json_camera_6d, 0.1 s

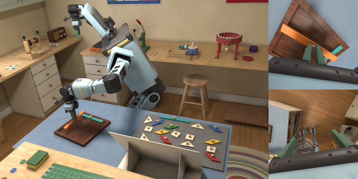R -461 -448 1983, 8 87 48, -11 -47 87, 110. L -396 183 1584, 9 87 48, 8 -49 87, 13. Base. Camera 971, -8 -87 -48
{"right": {"position": [-0.461, -0.448, 1.983], "rotation": [-0.990, 0.124, -0.061, -0.113, -0.472, 0.874], "gripper": 0.110}, "left": {"position": [-0.396, 0.183, 1.584], "rotation": [-0.993, 0.039, 0.115, 0.081, -0.490, 0.868], "gripper": 0.013}, "base": [0.000, 0.000, 0.000]}

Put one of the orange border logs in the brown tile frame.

{"right": {"position": [-0.461, -0.449, 1.983], "rotation": [-0.990, 0.125, -0.061, -0.113, -0.471, 0.875], "gripper": 0.110}, "left": {"position": [-0.428, 0.187, 1.604], "rotation": [-0.979, -0.012, 0.205, 0.184, -0.491, 0.852], "gripper": 0.000}, "base": [0.000, 0.000, 0.000]}
